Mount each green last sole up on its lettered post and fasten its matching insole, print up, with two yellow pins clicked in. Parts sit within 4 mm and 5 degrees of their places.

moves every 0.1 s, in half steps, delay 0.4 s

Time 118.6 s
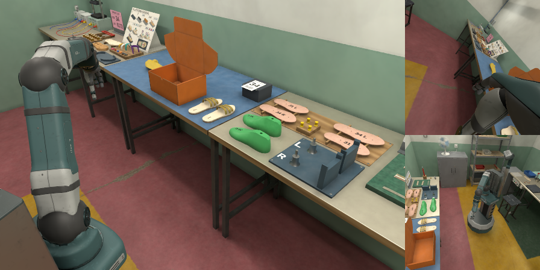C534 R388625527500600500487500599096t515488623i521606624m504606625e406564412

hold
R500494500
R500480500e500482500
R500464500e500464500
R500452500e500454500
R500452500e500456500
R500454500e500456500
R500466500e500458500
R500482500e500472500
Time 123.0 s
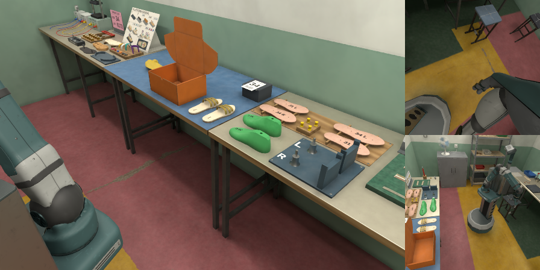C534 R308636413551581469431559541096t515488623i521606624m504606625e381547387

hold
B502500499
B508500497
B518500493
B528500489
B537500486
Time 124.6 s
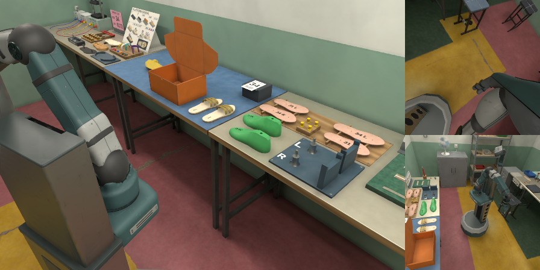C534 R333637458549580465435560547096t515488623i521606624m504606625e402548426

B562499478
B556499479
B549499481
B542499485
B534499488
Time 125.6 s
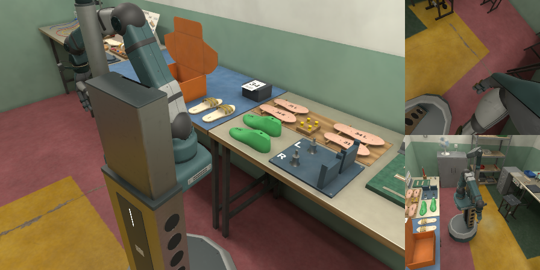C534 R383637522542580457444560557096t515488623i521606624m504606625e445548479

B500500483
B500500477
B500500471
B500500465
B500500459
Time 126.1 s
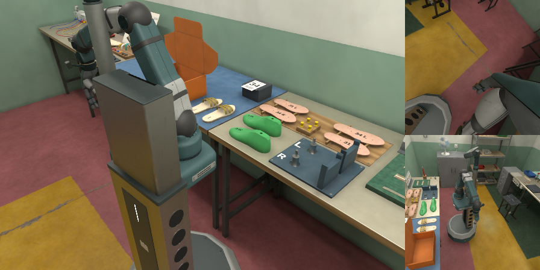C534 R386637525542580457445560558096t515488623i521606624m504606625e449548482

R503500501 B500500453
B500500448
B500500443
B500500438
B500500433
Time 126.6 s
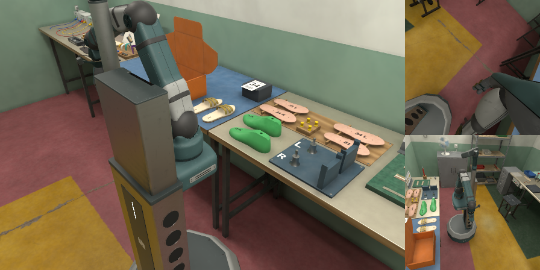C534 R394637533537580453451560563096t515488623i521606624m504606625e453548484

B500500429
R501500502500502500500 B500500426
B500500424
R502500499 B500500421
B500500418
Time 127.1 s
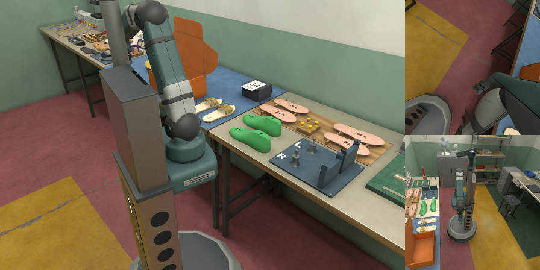C534 R416637548525580445467560573096t515488623i521606624m504606625e461548486

B500500416
B500500415
B500500414
B500500413
B500500414
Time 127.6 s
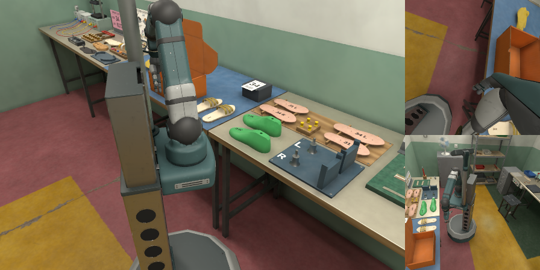C534 R447637558508580440490560579096t515488623i521606624m504606625e472548486

B500500415
B500500416
B500500417
B500500420
B500500423
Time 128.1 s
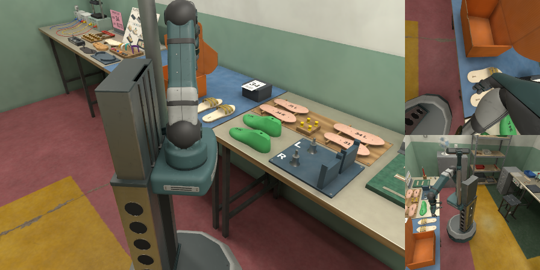C534 R479637559490580441513560579096t515488623i521606624m504606625e483548483

B500500426
B500500429
B500500434
B500500438
R498500501 B500500443
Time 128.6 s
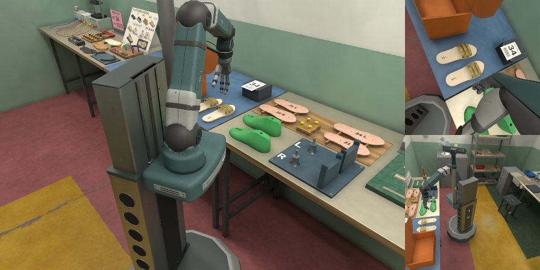C534 R515637549471580447538560570096t515488623i521606624m504606625e493548476

B500500448
B500500453
B500500459
B500500465
B500500472
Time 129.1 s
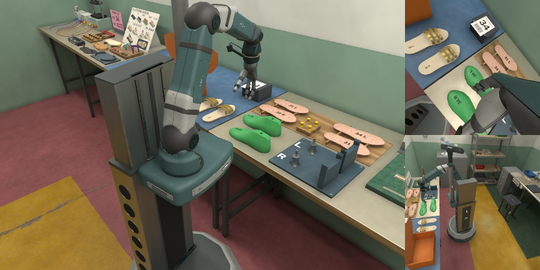C534 R538637534459580456554560559096t515488623i521606624m504606625e498548469

R498500501500498500500 B500500478
B500500484
B500500491
hold
hold
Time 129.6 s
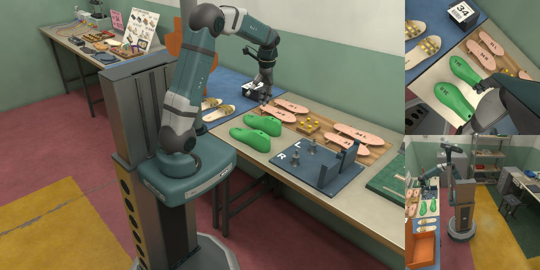C534 R549637523453580462562560550096t515488623i521606624m504606625e501548464

B500500500
hold
Ri501500500
Ri502500500m501500500
Rm502500500
Ri502500500m502500500
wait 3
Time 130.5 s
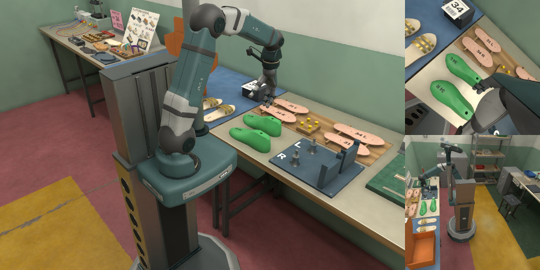C534 R552637520452580463563560549096t515488623i522605624m504606625e502548463

R501512497t500502501i500497501m500498500
R505526496t500511501i500486501m500488500
R508542494t500512501i500487501
R510556493t500512501i500496500m500489500
R509562491i500498500
R509560491500502500500t500498500m500499500
R507548492t500510501i499489501m500493500
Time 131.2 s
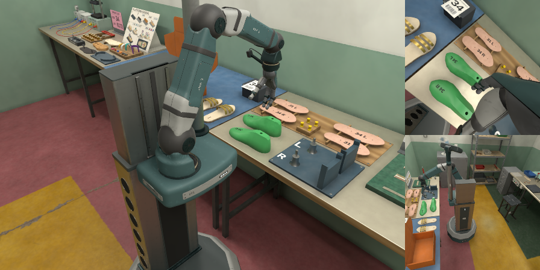C534 R552640520452580463563560549096t515490624i524601626m506603625e502548463

R505534496t500499499i500499500m500499500
R503516496t500498499
Rt500494498
R500500500m501500500
Rt501515500i500493500m500492499
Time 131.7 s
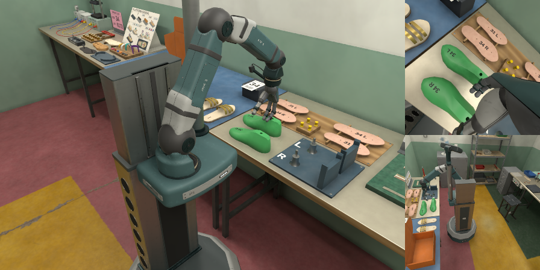C534 R554655518452580463563561548075t515501626i524590626m506592625e507552467

R498502501t500501500i500501500m501500500
R496510497t500512500i500495500m500496500
R493522495t499494499i500504499m500505500
R488540495
R486554494
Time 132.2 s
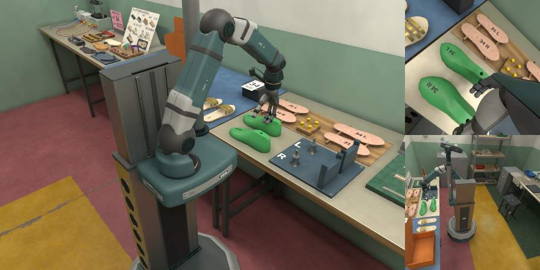C534 R555657517452580464564560548072t515503625i524590626m507589625e508552467

R484558490
R486552489t500501500i500498500m500499500
R489536492t501507500i500496500m500497500
R493524495t501506500i500494500m500495500
R496512497t500505500i500494500m500495500
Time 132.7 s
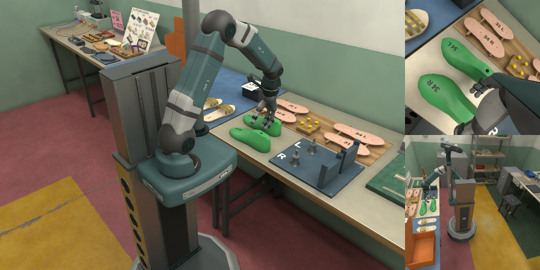C534 R553665516452580463563560548073t515503624i524591625m507591625e510553469

Rt500505500i500500501m500495500
Rt500505500m500495500
Rt500499500i500502500m500495500
Rt500503500i500497500m500499500
Rt500511500i500493500m500496500
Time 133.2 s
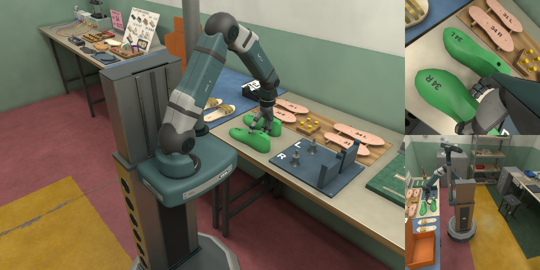C534 R550674515452580464564560548064t515508624i524587625m506587625e512555471

Rt501519498i499491500m500493499
R500500500500502500500t501519498i499491500m500492499
R498500496500508500500t500519497i499490499m500491498
R498500492500516500500m500490498
R495500485500528500500
R490502476498542501500t502519498i500494500
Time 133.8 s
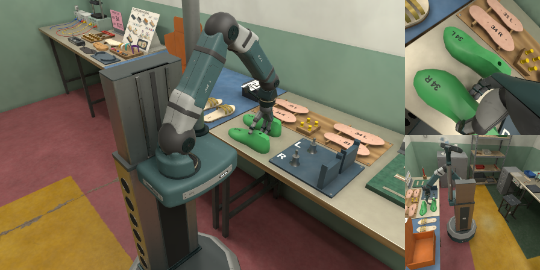C534 R550674514452580464564560548059t516511625i524586626m506584625e512555471

R489502468499554503500
R488502466499562503500
R485502465498564501500
R483502466499564503500
R483502466499564503500
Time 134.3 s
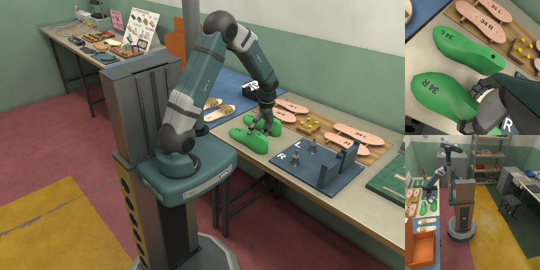C534 R549674512446580475573559535056t514512624i524582625m507584625e510553469

R483502466499566503500
R483502466499566503500
R482502468499566503500
R484502472499564503500t504519498m498490499
R485502474499564503500
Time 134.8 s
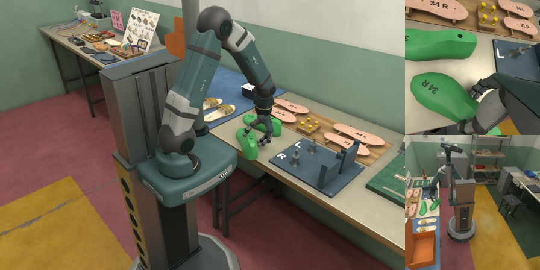C534 R545674505441580508580560490056t514512624i524583625m507584625e506549462

R486504476499564503500
R487504477499564503500
R488504479499558503500
R488504484499548503500
R489504487498534501500t500519497
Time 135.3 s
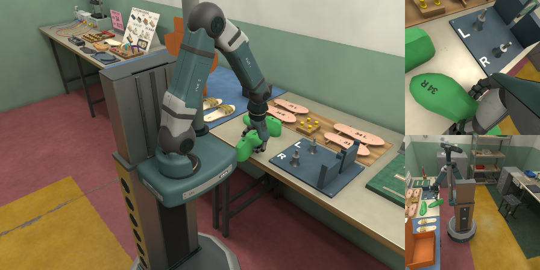C534 R541674498456580540561560448055t516513625i524582625m506584625e501546456

R493504490498522501500
R496504495498512501500
hold
hold
R499504498t500515498i500497500m500494499
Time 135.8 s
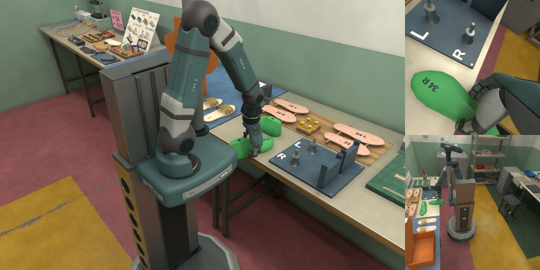C534 R540674495478580556530560426055t517512625i524582625m506583625e497544453

Rt500505500i500499500m500498500
Rt500499500i500501500m500501500
R499502498500500500500t500497500i500504500m500504500
R498494496t500496500i500506500m500506500
R502486495500502500500t500492500i500511500m500511500
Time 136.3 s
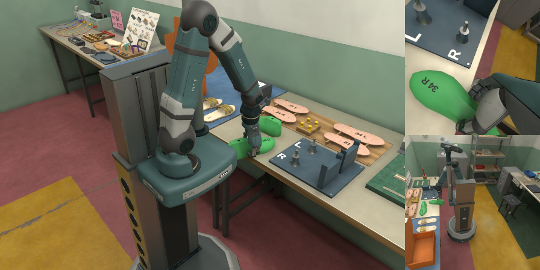C534 R540674494481580557526560425055t516512625i524581625m506582625e496544453

R509476487500506500500t499492500i500508500m500507500
R518468478501510497500
R529462464503518496500t499496500i500503500m500503501
R539458452504524494500
R553460439505530491500m500502500
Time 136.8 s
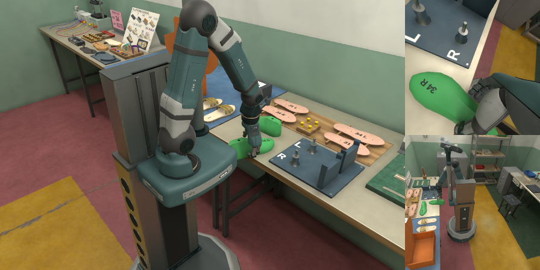C534 R539673494481580557526560424067t516506625i524588625m506588625e495543452

R563462429505534488500
R571468421506536486500
R573474418506538481500
R574482415507536477500
R574490410507534472500
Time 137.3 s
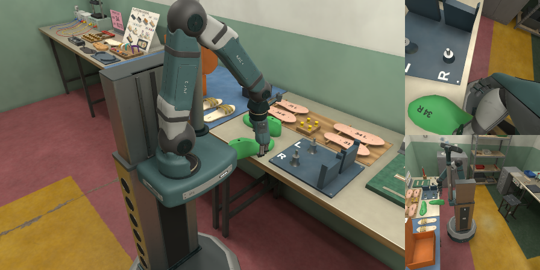C534 R549662483495579562514562422081t515498625i524594626m506595626e488541444

R574496406507532468500
R572500405505530464500
R571504403502528463500
R573506402500526462500
R573506402500524462500
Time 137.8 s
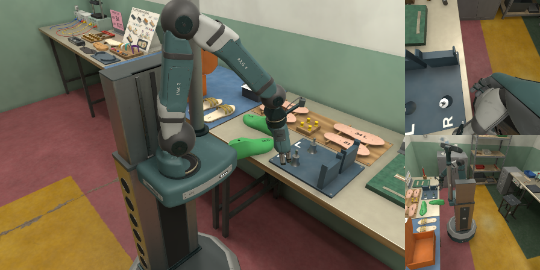C534 R569656462529572563500565424081t515498625i524594626m506595625e486540439

R571506403497522462500
R567508405495520462500
R559514407494520461500
R541524411495520458500
R520536417494520456500
